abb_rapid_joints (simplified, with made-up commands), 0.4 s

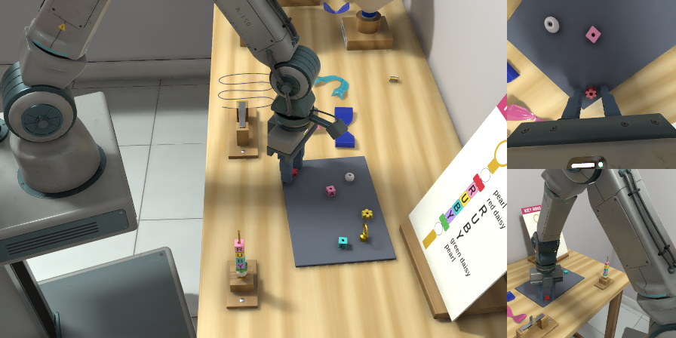R joints -1 30 -26 118 22 37 10, 472 -148 19, 0 0 -100, -76 -65 0, 31. Torso joints 438. Camera 166 -871 798, 21 68 -70, 95 -32 -2
MoveAbsJ [-1.5,29.6,-26.1,118.2,21.7,36.7,10.2], v10, fine, tool0;
g_MoveTo 31.1;
Set_torso [438.3];

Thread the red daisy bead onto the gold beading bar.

MoveAbsJ [-1.5,29.1,-26.3,118.2,21.4,37.1,10.2], v10, fine, tool0;
g_MoveTo 0.0;
